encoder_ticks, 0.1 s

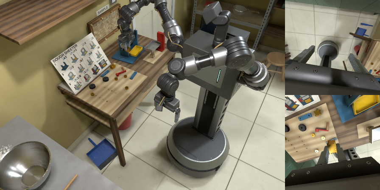R joints 37 134 -51 121 -67 27 3, 158 -634 240, 0 0 -100, -100 -2 0, 24. L joints 142 -9 -136 83 -38 57 -172, 528 7 329, 0 0 -100, 0 -100 0, 110. Torso joints 690. Base. Camera 1096 407 1213, -49 -48 -73, -66 75 -5
2468,3577,1464,3421,1284,2350,2086,24,3665,1948,501,2998,1614,2693,88,110,690,0,0,2048

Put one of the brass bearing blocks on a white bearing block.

2489,3622,1366,3328,1286,2379,1898,1,3666,1947,501,2997,1614,2693,88,110,689,0,0,2048
